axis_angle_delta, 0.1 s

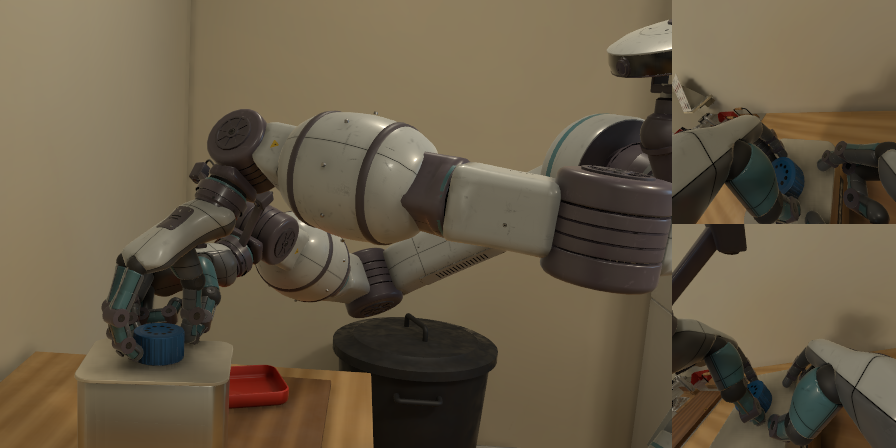R 890 -52 181, 29 80 -52, 94 -34 1, 30, tips 25 24 153, 24 95 155, 9 54 88. L 912 8 197, 0 1 -100, -92 -39 -1, 64, tips 21 -15 153, 30 -100 155, 6 -100 155. Camera 1111 974 528, -40 -90 -19, -92 39 6

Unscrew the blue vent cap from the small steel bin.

right position: 0.0 0.1 -0.8; rotation: -0.47 0.87 0.18 0.6; gripper: 3.7; thumb: -0.3 -0.7 0.1; index: -0.2 0.4 0.0; middle: 0.0 0.0 -0.4
left position: 0.1 0.0 -0.1; rotation: -0.02 0.01 -1.00 27.4; gripper: 6.4; thumb: 0.0 0.0 0.0; index: 0.0 0.0 0.0; middle: 0.0 0.0 0.0
